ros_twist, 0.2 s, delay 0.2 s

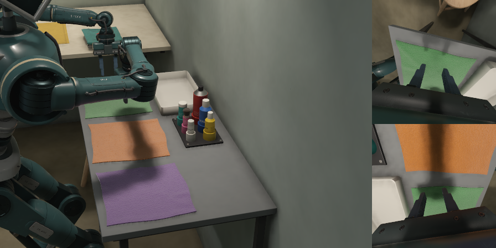R 423 121 76, 0 6 -100, -100 -4 -1, 40. L 415 371 76, -6 -25 -97, 98 -18 -1, 42. Base. Camera -115 -1473 947, 37 78 -50, 91 -42 2

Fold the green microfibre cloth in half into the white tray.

right_twist: {linear: {x: -0.065, y: 0.068, z: -0.071}, angular: {x: 0.32, y: -0.05, z: -0.37}}
right_gripper: {position: 0.040}
left_twist: {linear: {x: -0.002, y: 0.002, z: -0.074}, angular: {x: 0.00, y: 0.00, z: 0.00}}
left_gripper: {position: 0.042}
cmd_vel: {linear: {x: 0.000, y: 0.000}, angular: {z: 0.00}}
